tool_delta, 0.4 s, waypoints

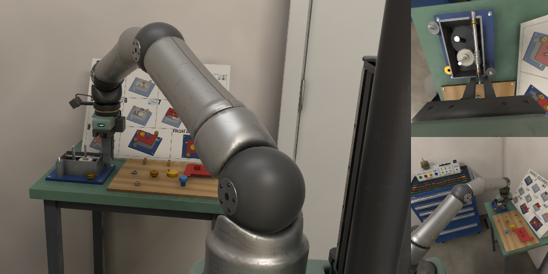R -241 466 1219, 0 100 0, 10 0 100, 17. Base. Camera 502, 1 31 95, 100 -4 0

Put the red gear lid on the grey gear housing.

R489501480500500508500 B500500500
